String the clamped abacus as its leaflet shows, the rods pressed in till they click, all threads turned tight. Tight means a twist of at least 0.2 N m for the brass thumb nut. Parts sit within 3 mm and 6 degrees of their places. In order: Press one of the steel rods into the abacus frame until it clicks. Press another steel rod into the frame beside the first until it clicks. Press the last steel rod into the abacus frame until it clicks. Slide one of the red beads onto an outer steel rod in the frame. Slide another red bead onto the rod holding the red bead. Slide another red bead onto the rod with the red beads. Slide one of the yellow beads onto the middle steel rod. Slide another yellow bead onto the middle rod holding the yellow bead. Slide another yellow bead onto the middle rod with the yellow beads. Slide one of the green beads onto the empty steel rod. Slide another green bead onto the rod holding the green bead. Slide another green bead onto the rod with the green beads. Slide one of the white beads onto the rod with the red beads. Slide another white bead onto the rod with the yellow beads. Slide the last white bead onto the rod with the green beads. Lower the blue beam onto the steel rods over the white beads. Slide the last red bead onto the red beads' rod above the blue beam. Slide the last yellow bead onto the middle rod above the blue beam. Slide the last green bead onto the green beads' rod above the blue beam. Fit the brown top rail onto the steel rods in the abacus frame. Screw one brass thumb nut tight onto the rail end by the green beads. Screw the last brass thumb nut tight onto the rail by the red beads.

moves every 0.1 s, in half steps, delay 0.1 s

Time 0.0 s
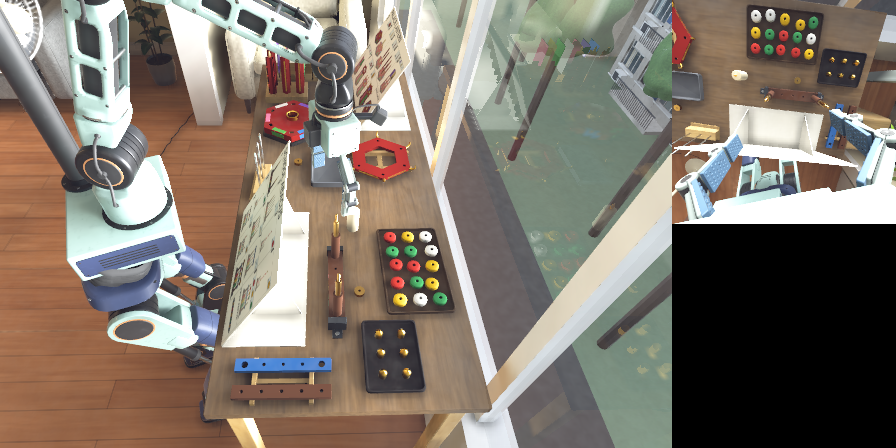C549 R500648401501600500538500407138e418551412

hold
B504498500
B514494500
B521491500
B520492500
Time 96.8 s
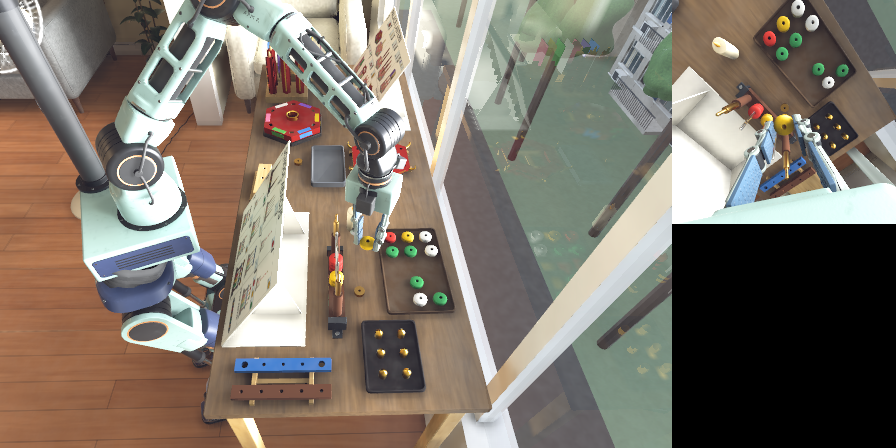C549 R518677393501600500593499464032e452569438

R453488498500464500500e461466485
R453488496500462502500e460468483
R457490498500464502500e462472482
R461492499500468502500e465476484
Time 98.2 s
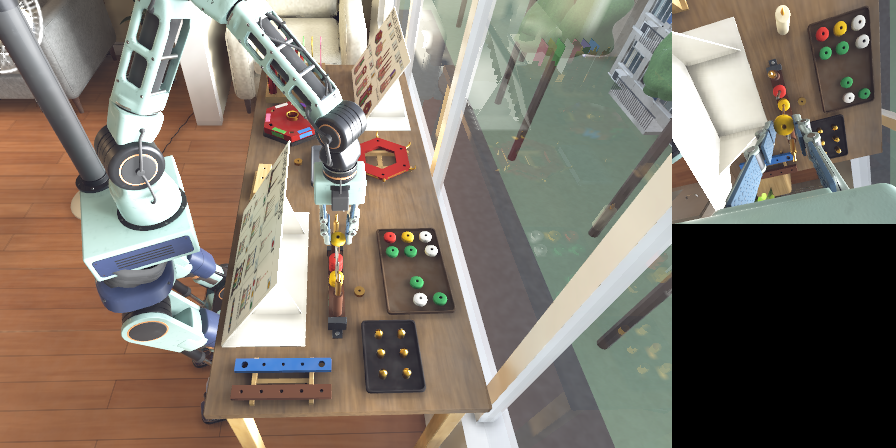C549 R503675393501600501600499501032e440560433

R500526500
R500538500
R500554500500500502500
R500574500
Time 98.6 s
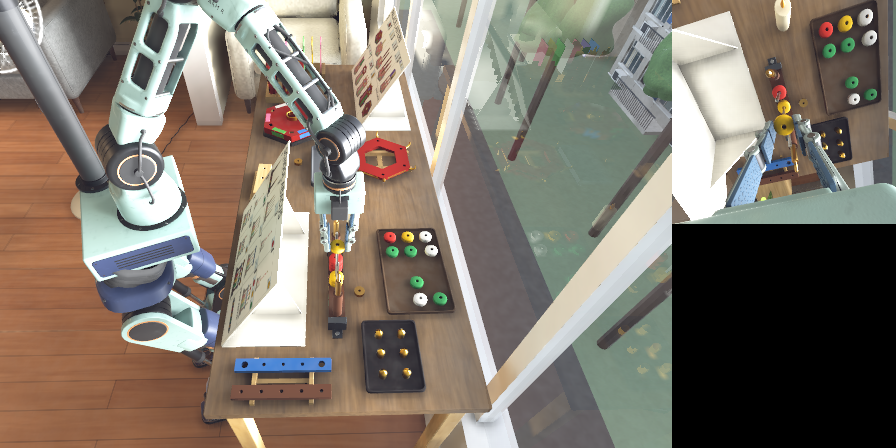C549 R504684393501600501600499501032e446563433

R500590500e554538505
R498588500e551540503
R498576500
R498548500
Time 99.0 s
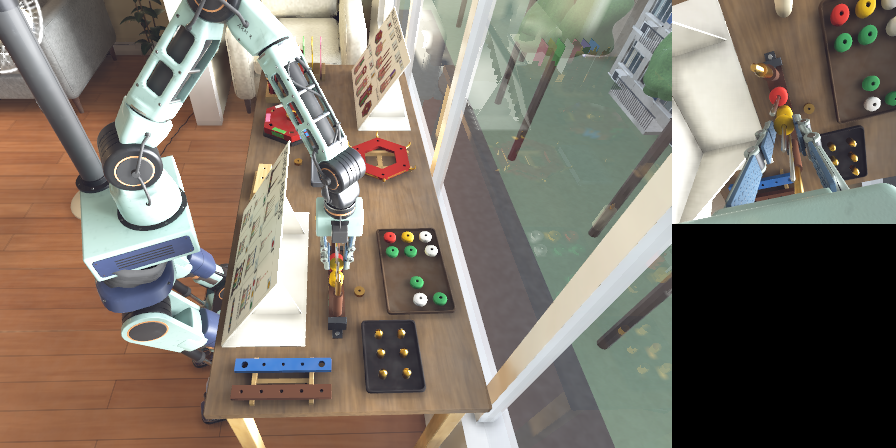C549 R504702393500600501600500501032e458572433

R498522500500500500510
hold
hold
hold
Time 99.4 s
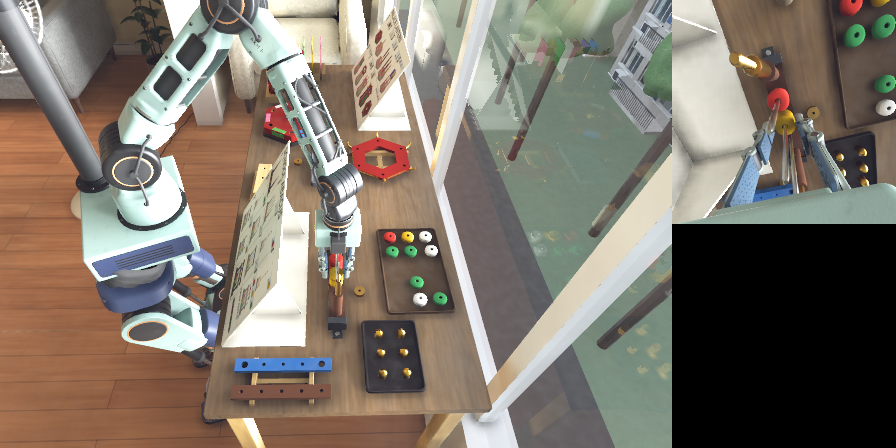C549 R503707393500600501600500501042e459573433

R502500500
hold
hold
hold
R500480500
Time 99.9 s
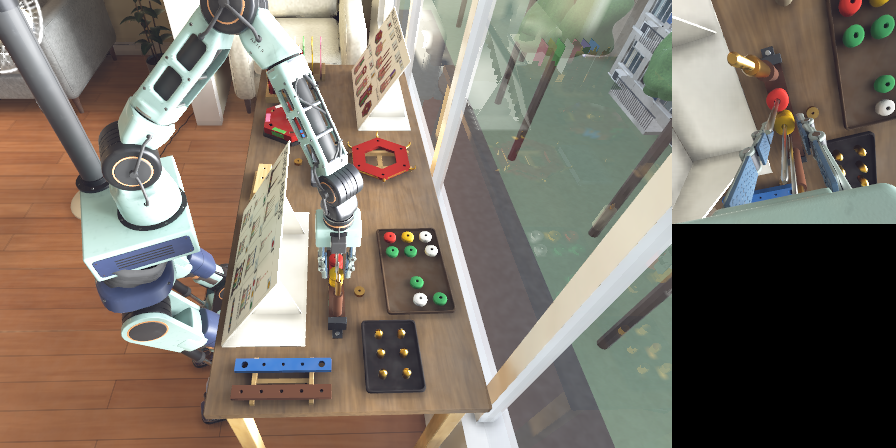C549 R504707393500600501600500501042e459573433

R500456500
R500424500
R502402502e443458508
R504392501e438460507
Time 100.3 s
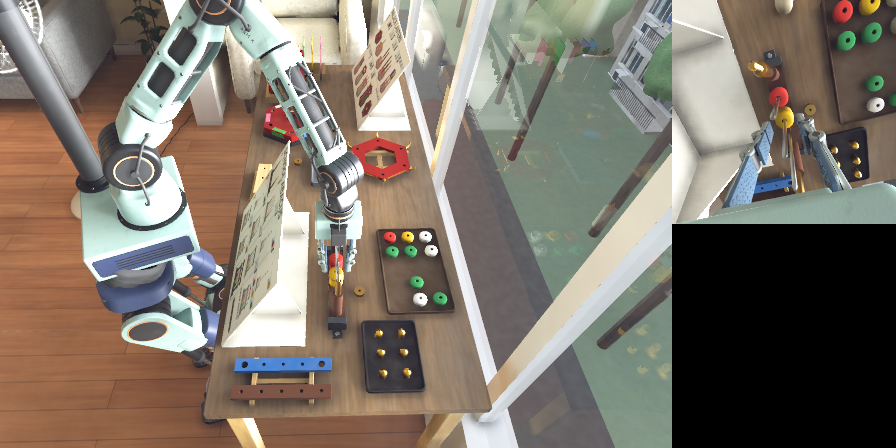C549 R504698393500600501600500501042e454568433

R509400503e450468503
R535434502e489494504
R563470503e530520507
R586514505e567546510
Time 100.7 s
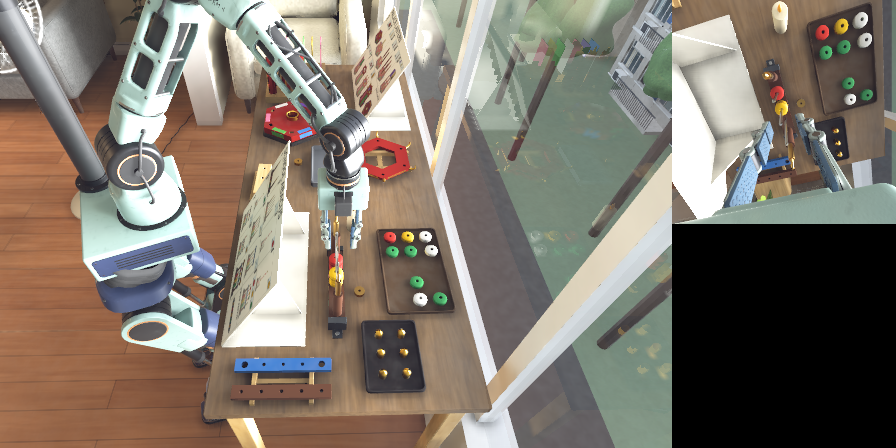C549 R507677394501600501600499501042e444562434

R596542505e583562508
R596558505e582572502
R592564506e577576497
R589570507
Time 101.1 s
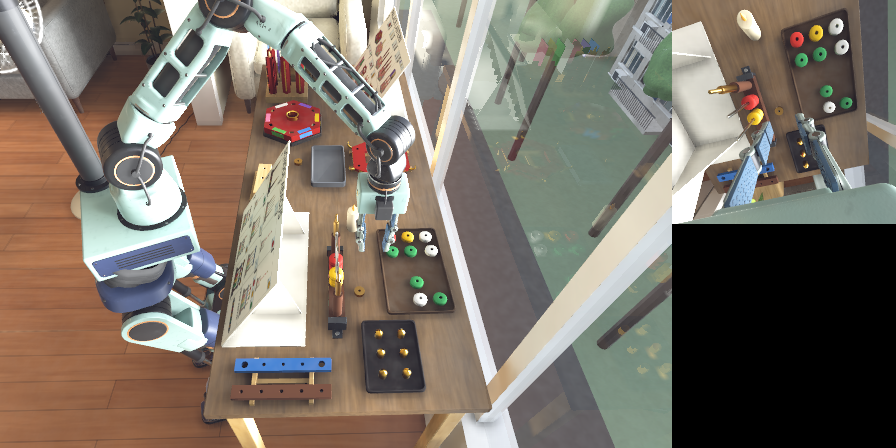C549 R527684394499600501600501501042e461575435

R586574505
R584578503
R578578504
R562570505
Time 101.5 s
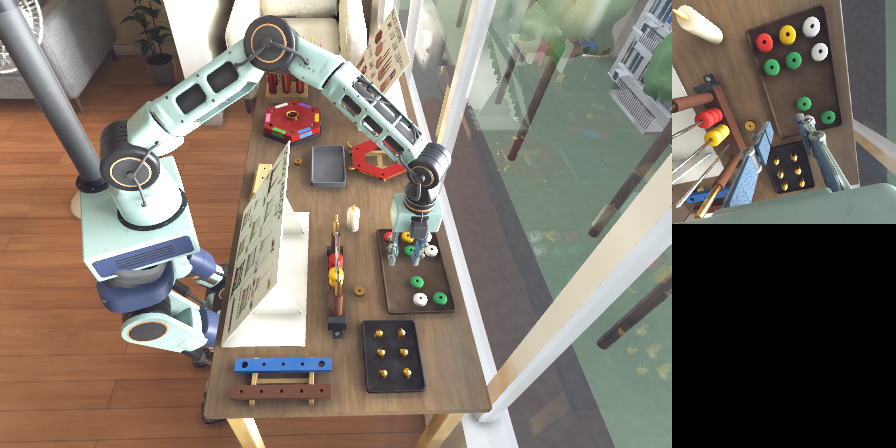C549 R548701395499600500600501501042e479598431

R543558504e529562493
R525536502e514536500
R510516500
R502506500
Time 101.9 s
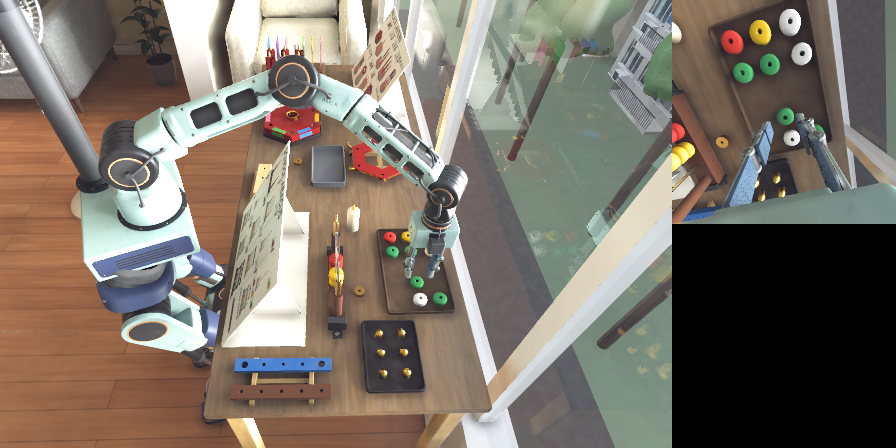C549 R556711396500600500600500501042e483607429

hold
hold
hold
hold
R500512500
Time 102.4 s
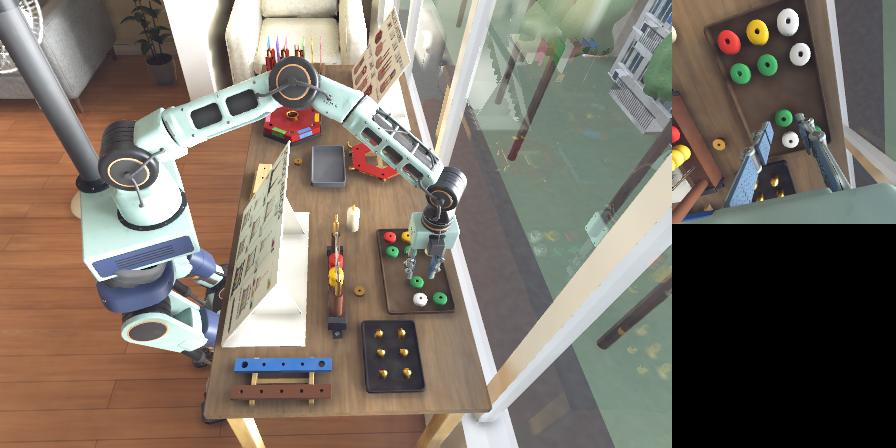C549 R556712396500600501600500501042e483607429

R500526500
R500538500
R500540500
R498530500
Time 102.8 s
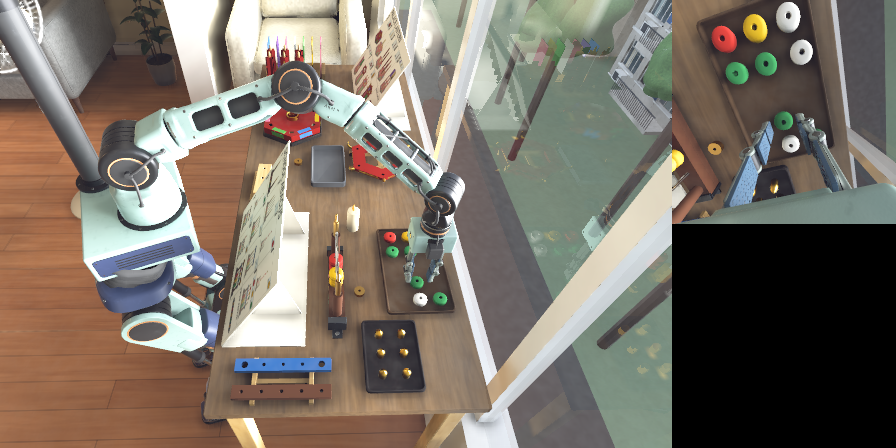C549 R556717396500600500600500501042e484610429

R500516500
hold
hold
R500500500498500500477
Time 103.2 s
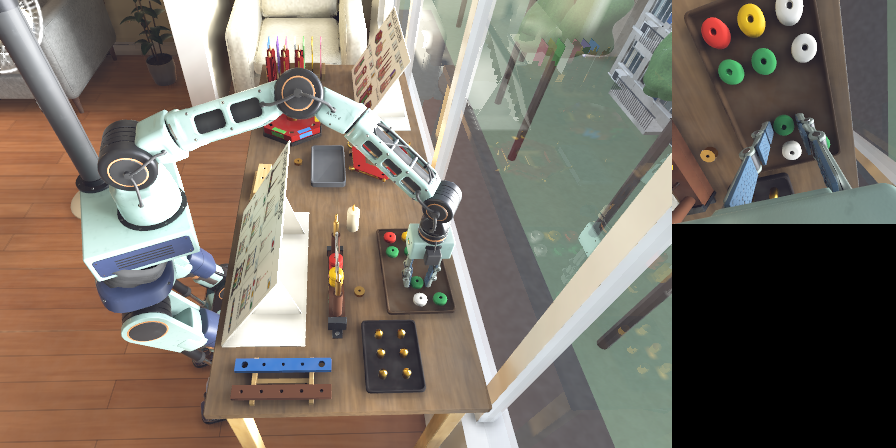C549 R556721396500600500600500501042e485612428

hold
hold
R500500500
hold
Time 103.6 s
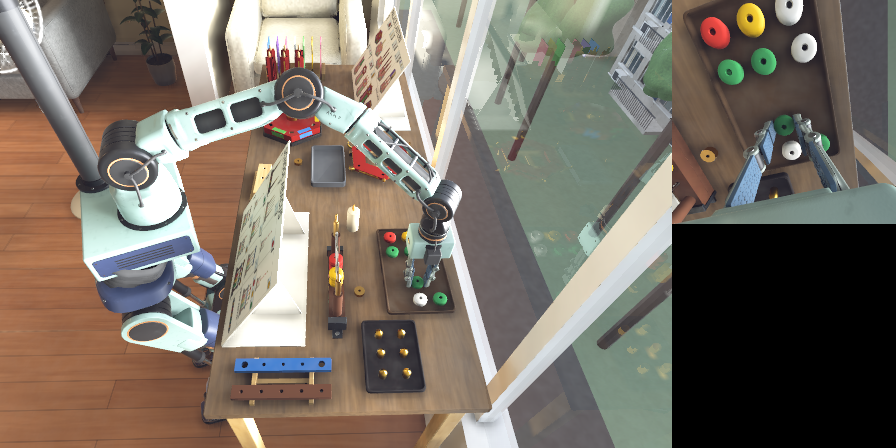C549 R556721396500600500600500501033e485612429

hold
hold
hold
R500484500
R498464498
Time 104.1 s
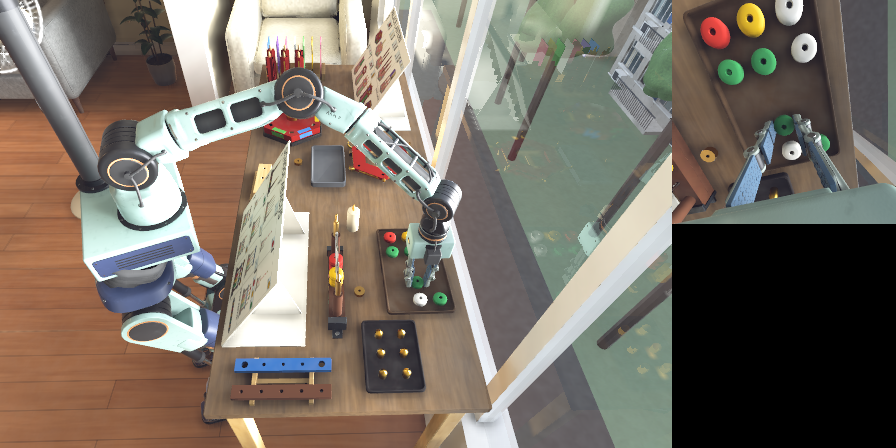C549 R556721396500600500600500501033e485612429

R489436498
R479416496e475440510
R462408491e466428514
R447414487e459424511
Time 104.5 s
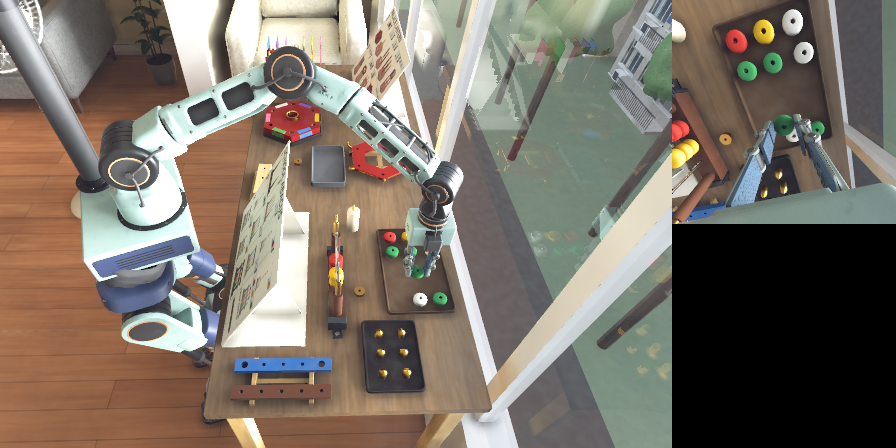C549 R553706395501600500600499501033e481603430

R436422483e453424508
R429432480e450428507
R421438478e446428504
R417446476500500502500e443432502
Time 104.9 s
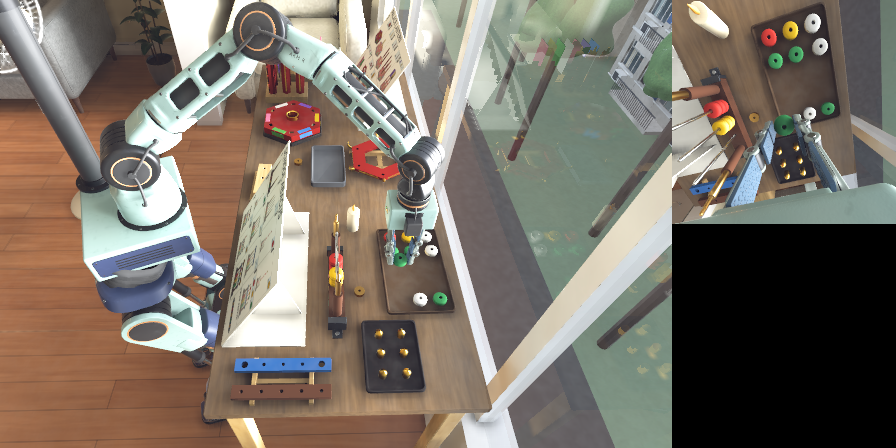C549 R536688391501600500600499501033e467581432

R415452477e441438498
R413456477e438442495
R408458476500500502500e435444491
R413464477e439450488
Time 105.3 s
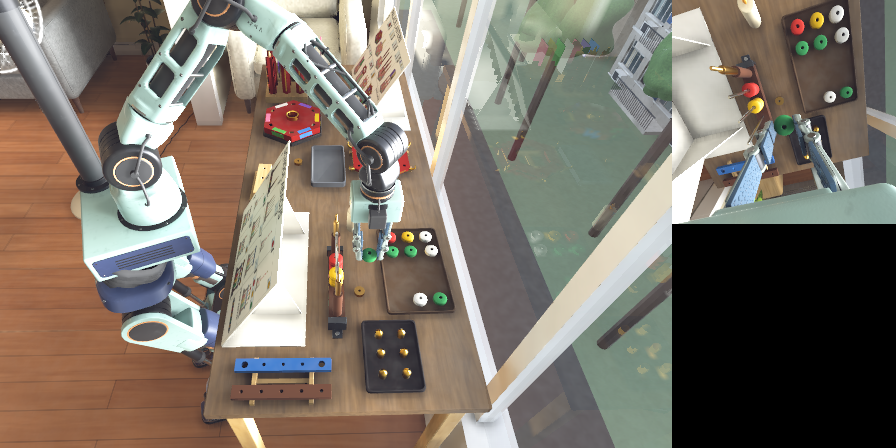C549 R518679387501600500600499501033e457571432

R431474480e452462490
R451484484
R472492491
R487496496
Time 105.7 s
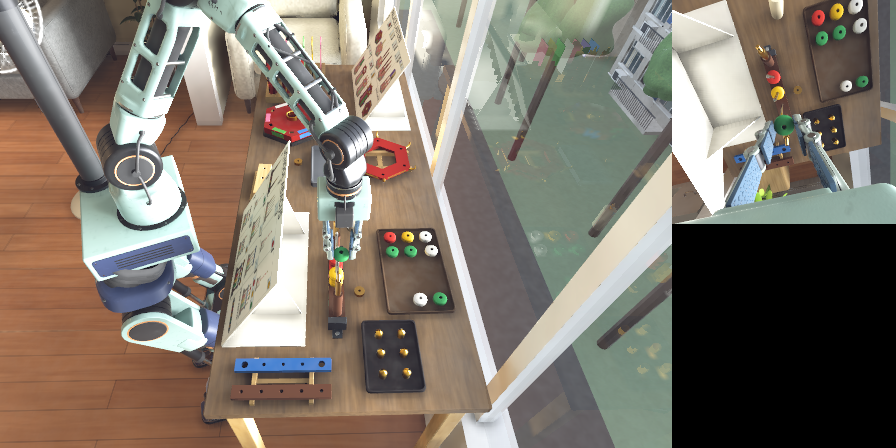C549 R504674383501600501600499501033e445561429

hold
hold
hold
hold
hold
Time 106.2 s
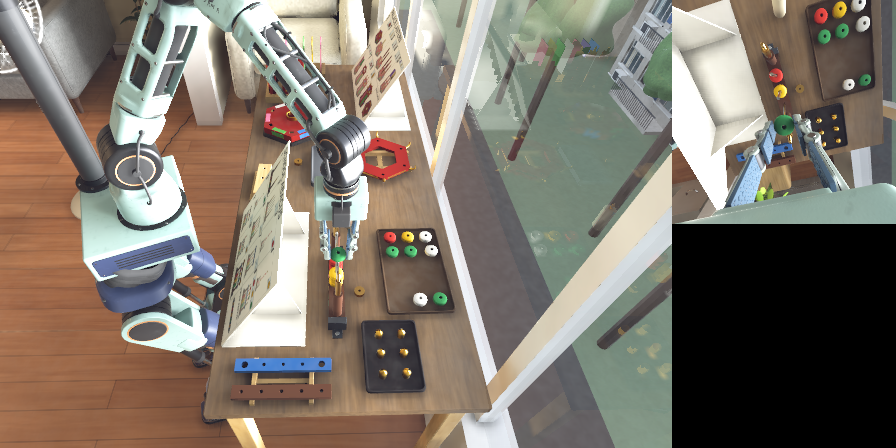C549 R504674383500600501600500501033e444561429

R500512500
R502524500
R502526500
R500524500
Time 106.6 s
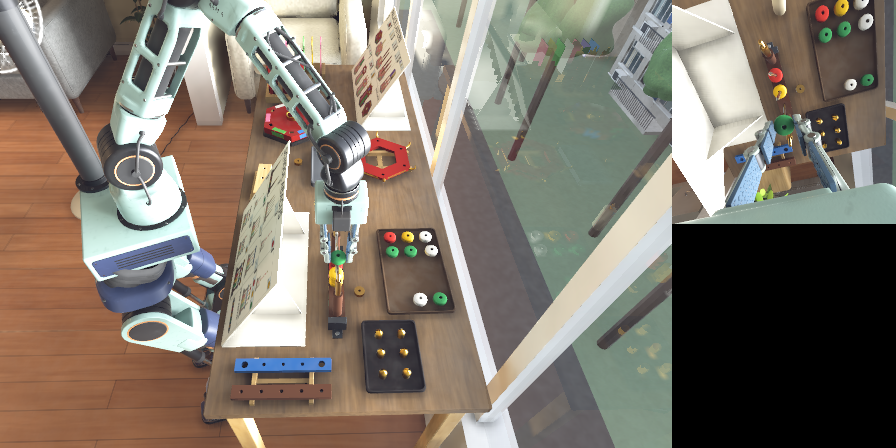C549 R504678383500600501600500501033e446562429

R500530500
R500542500
R500562500e535526502
R500580500e545534502
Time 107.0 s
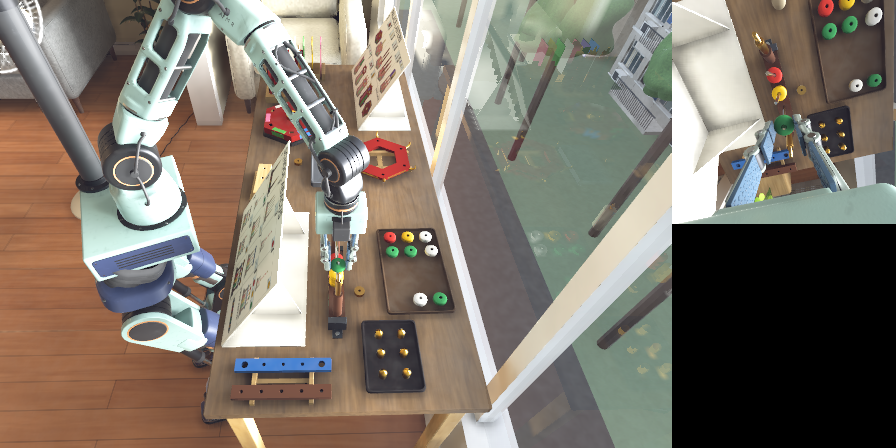C549 R504688383500600501600500501033e452566429

R500588502e548538496
R500586500e547538490
R498578500e543536488
R498564500e534530488
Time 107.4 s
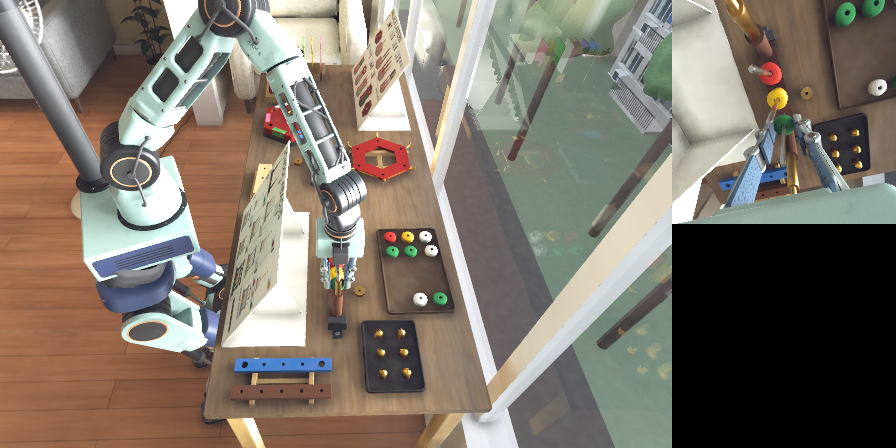C549 R504705383500600501600500501033e460572428

R498540500e521520490
R500518500500500500510
R500504500500500500509
hold
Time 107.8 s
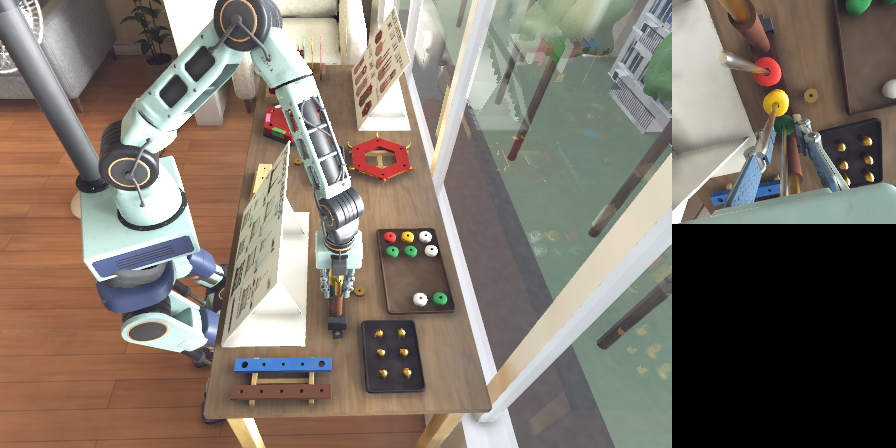C549 R504712383500600500600500501040e465577426

hold
hold
hold
R500482500
R500462500
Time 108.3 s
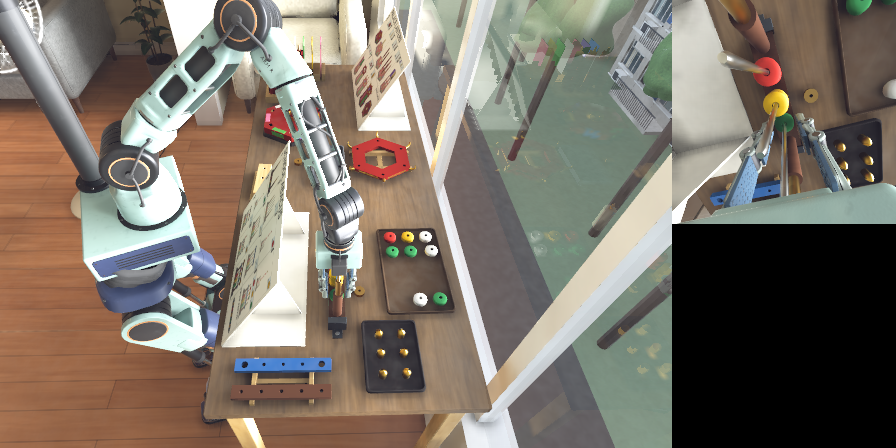C549 R504712383500600500600500501042e465577426

R500434502
R502412502e452458515
R502398500e446456514
R502400500500502500500e445460510
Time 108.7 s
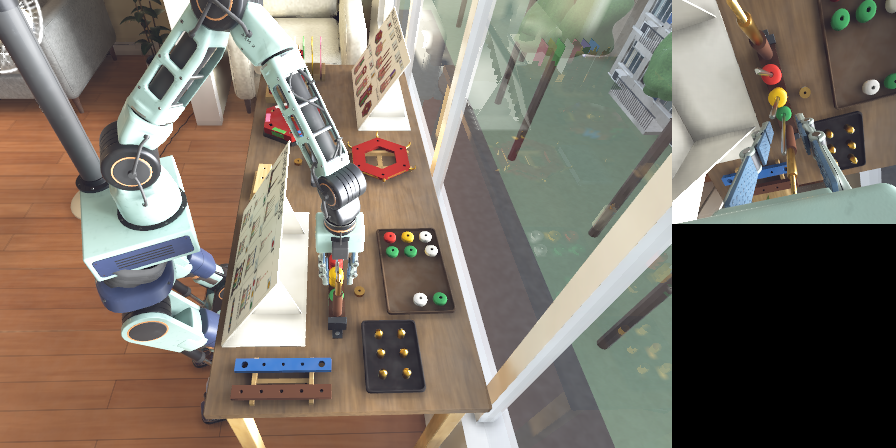C549 R504693383501600500600499501042e454568429

R507404505500506500500e451468509
R516420511500510502500e466480512
R540454529500516502500e498504521
R565488547500522500500e526526532
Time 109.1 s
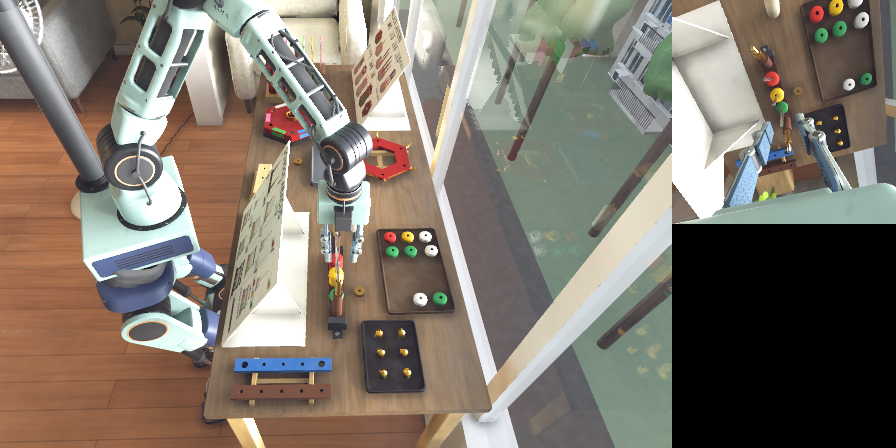C549 R508676386501600501600499493042e447563432

R577518557500526500500e547544538
R577536557500528500500
R575546556500528500500
R573550556500528500500
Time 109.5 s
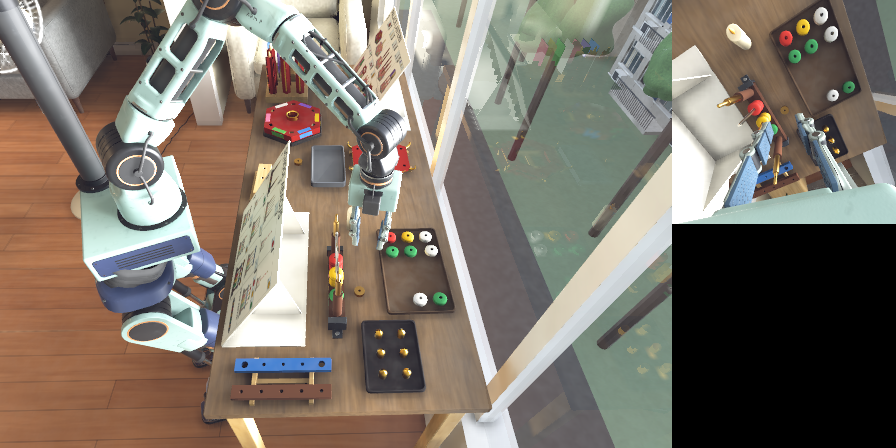C549 R525682398500600500596500473042e458574440

R571554554500528500500
R570556553500528498500e545568526
R570560551500528498500e545572525
R568562551502526498500e542572519
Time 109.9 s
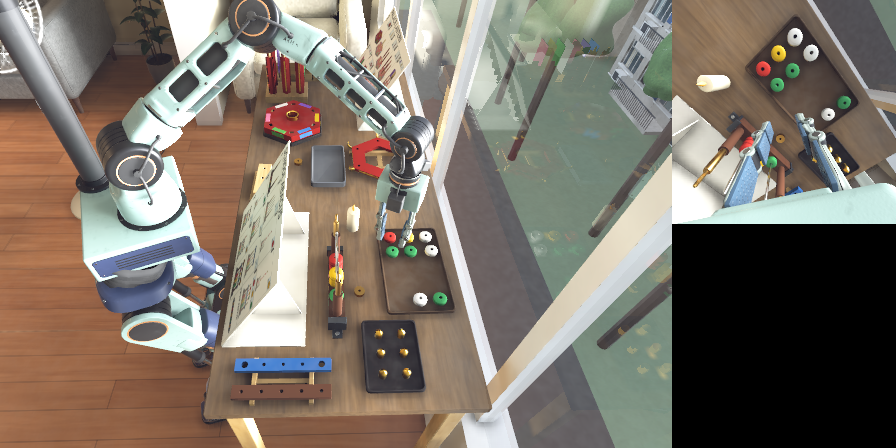C549 R539693409499600500589501455042e466586444

R563564548502526498500
R559566544500526498500
R547558534500522498500
R531544523502516498500
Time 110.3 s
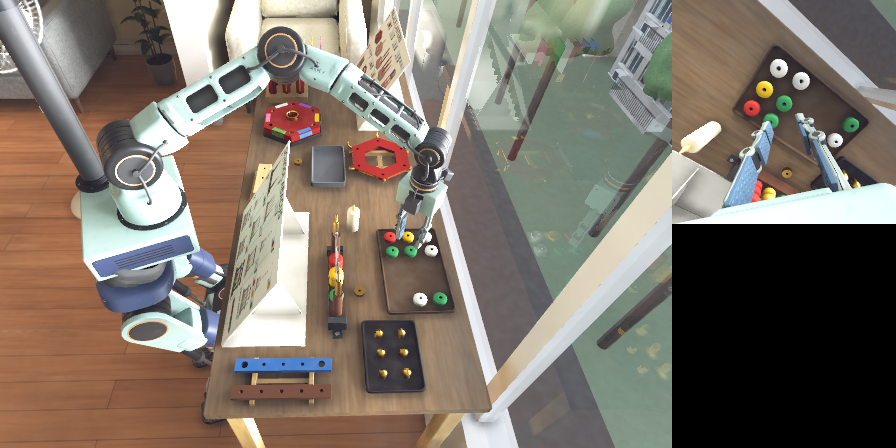C549 R552707419499600499579501439042e476603447

R516524511501508496500
R507510505500504498500
hold
R502502498
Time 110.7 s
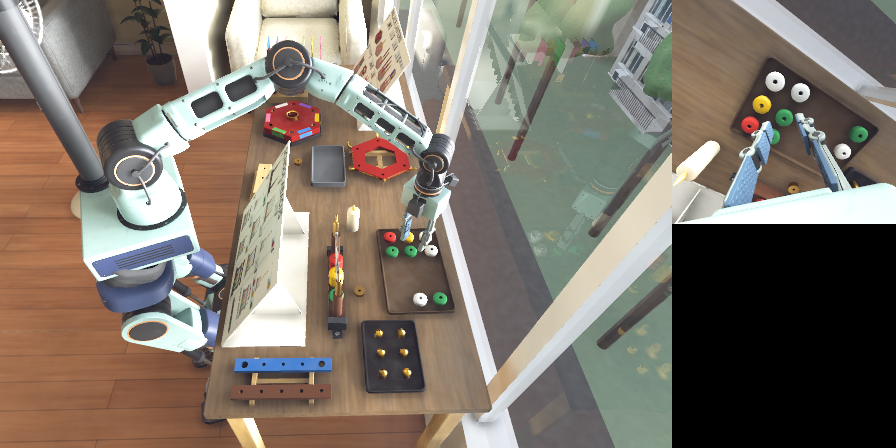C549 R556712421499600500575500434042e479610447

hold
hold
hold
R500512500
R500526498
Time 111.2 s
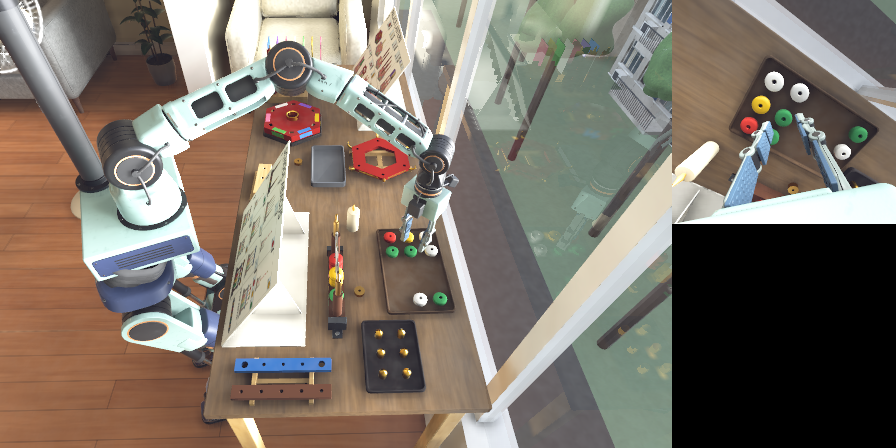C549 R556712421500600500575500434042e479610447

R500538498
R500540498e506524501
R500532500e504520501
R500514500e500508502
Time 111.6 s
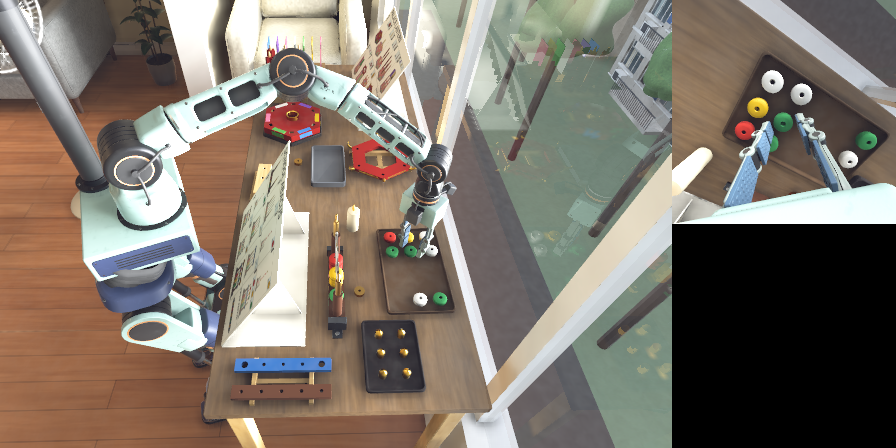C549 R556719421499600500575500434042e480614446

R500504500e500504502
hold
hold
R500500500502500498477
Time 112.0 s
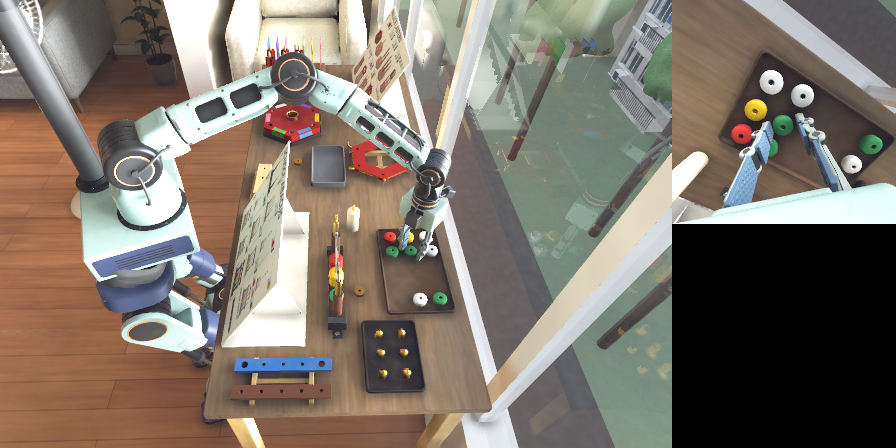C549 R556721421500600500575500434042e481615447

hold
R500500500500500500500
hold
hold
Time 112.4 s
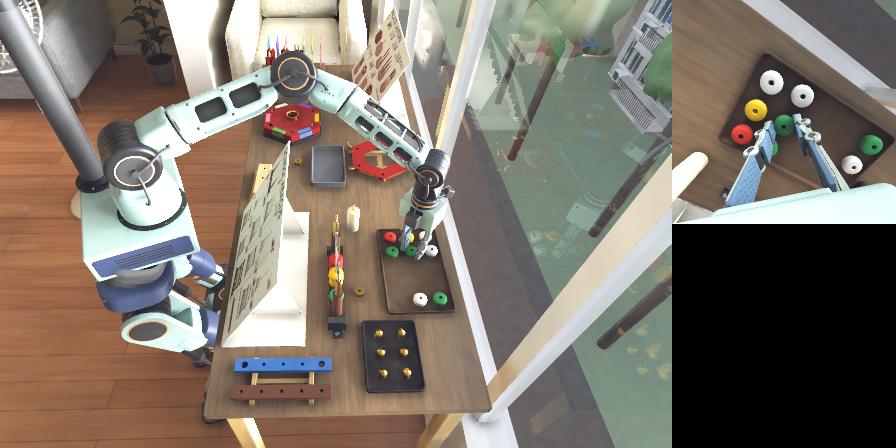C549 R556721421500600500575500434033e480615447

hold
hold
hold
R500484500
R498464498500498500500
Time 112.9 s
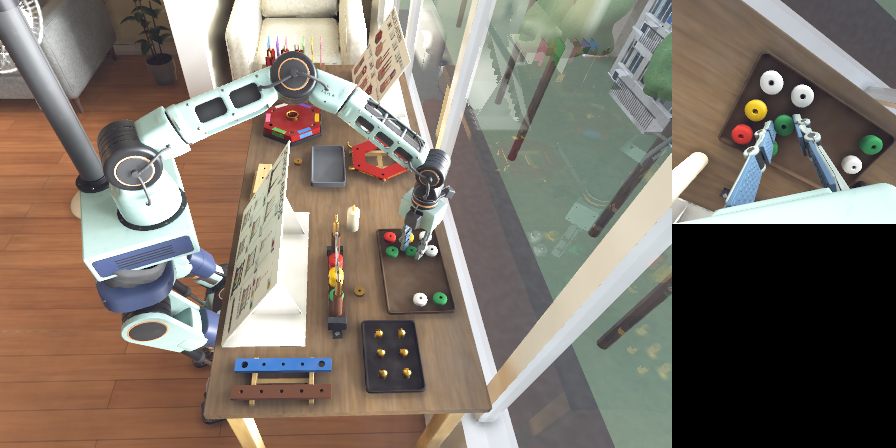C549 R556721421500600500575500434033e480615447

R495436495500492500500
R488416492500486500500
R474410482500478502500e472436501
R460412471500474502500e465430500
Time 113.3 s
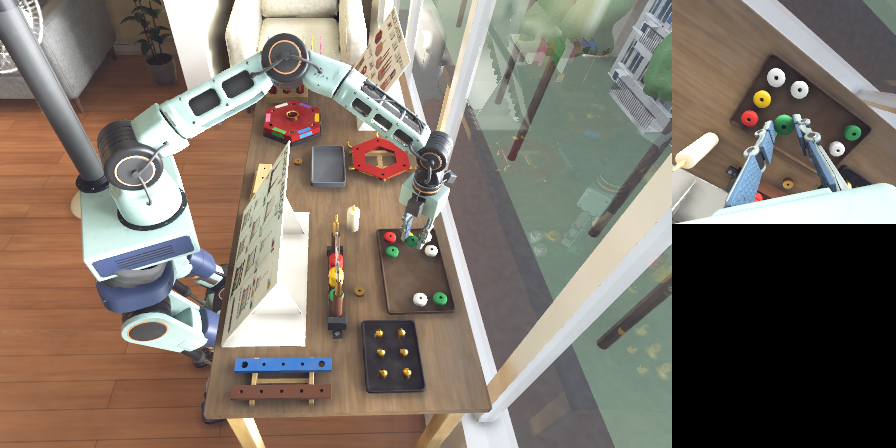C549 R553703418501600500582499442033e476602447

R448424460500474502500
R441434454500474502500
R434444449500474500500
R430450447498474500500
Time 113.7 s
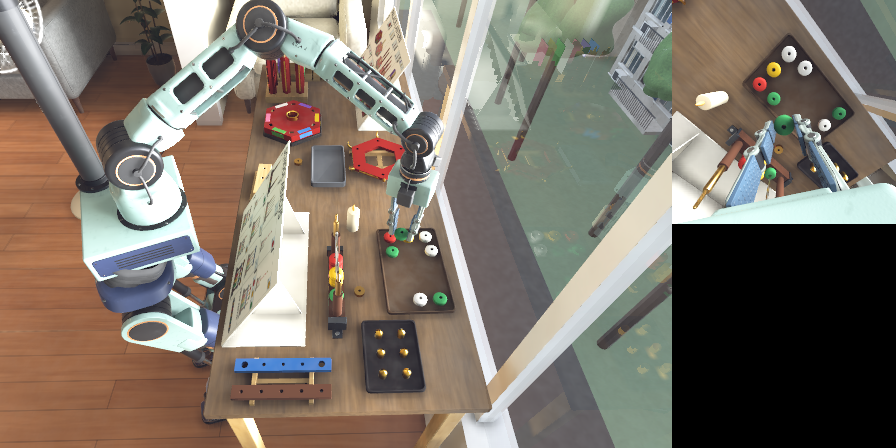C549 R542690410501600501590499457033e469589445

R427458446498474502500e456444483
R427462444498474502500e458448479
R425464442500474502500e454446472
R423468443500474502500e456450467
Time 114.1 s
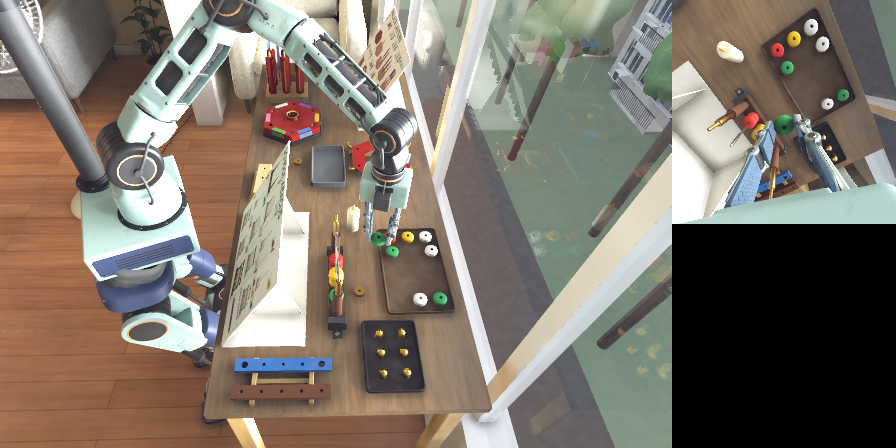C549 R525681398501600501597499477033e458575440

R422474441498474502500e455454465
R427476442498474502500e455458465
R439482454500480502500e464468470
R458488467500486502500e474480480
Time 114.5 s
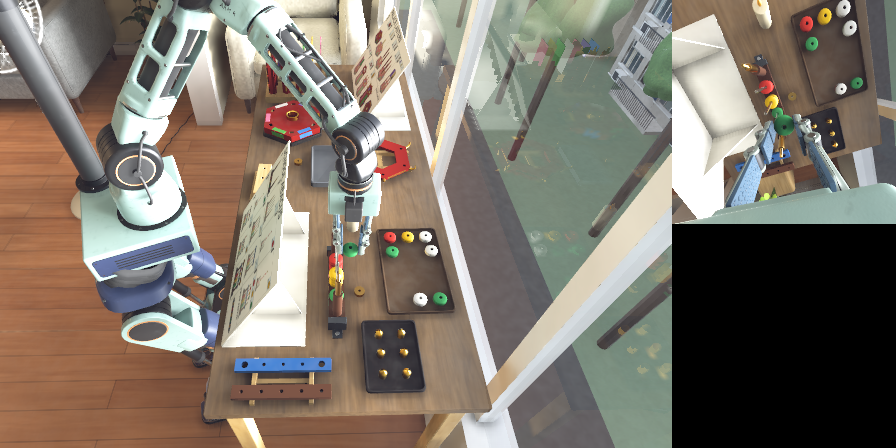C549 R509675386501600501600499496033e448564433

R476494482e486490490
R488498492498496500500e493496497
R497500496500498500500
R500500500
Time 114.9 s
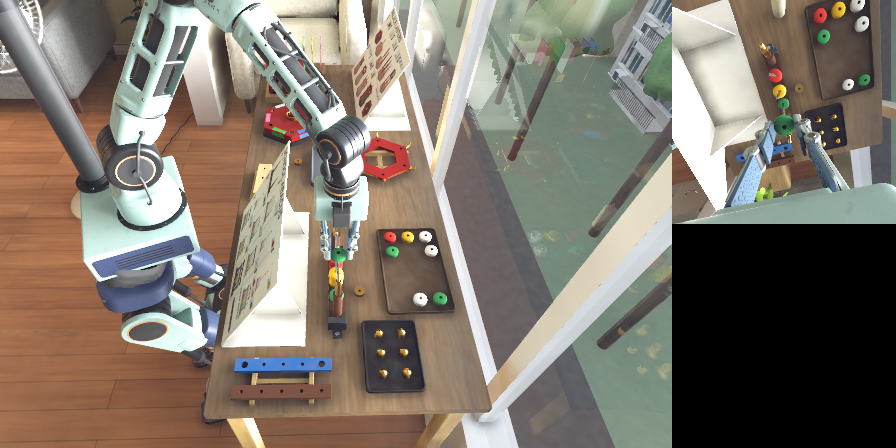C549 R504674383501600501600499502033e444561429

hold
hold
hold
R500512500
R500522500
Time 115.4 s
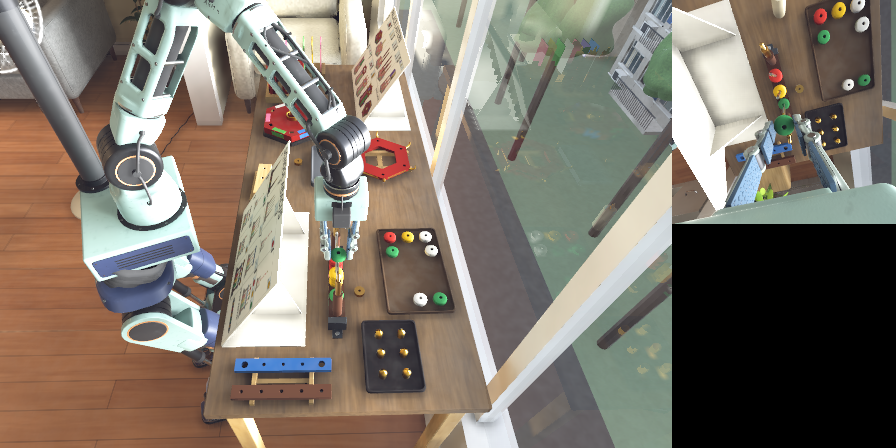C549 R504674383501600501600499501033e444561429

R500526500
R500522502
R500526500
R500538500
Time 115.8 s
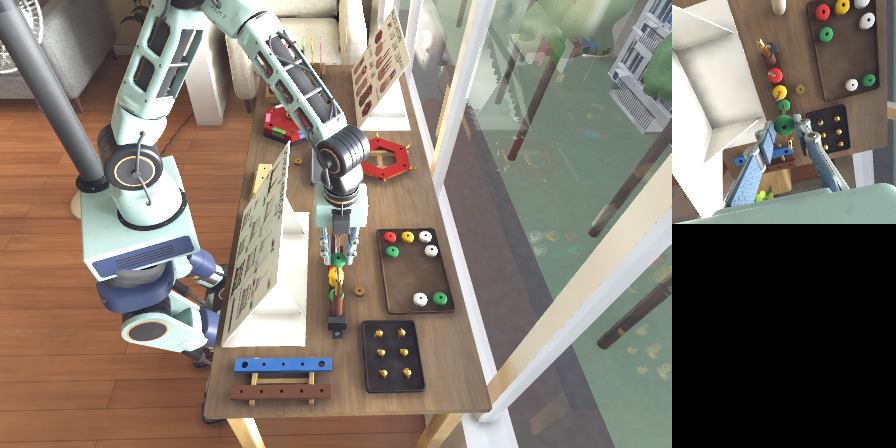C549 R504680383501600501600499501033e447563429

R500560500
R500578502e545532502
R500586500e549538499
R500584500e548538494
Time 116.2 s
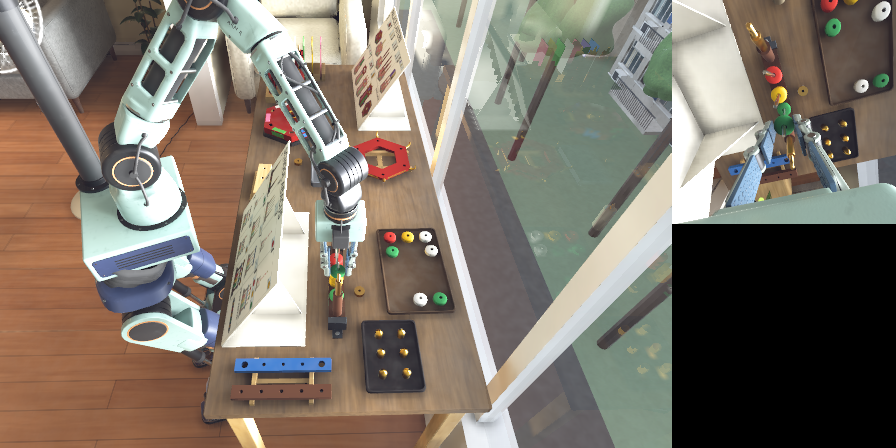C549 R504694383500600501600500501033e457570429

R500574500
R498562500
R498538500
R500516500500500500510
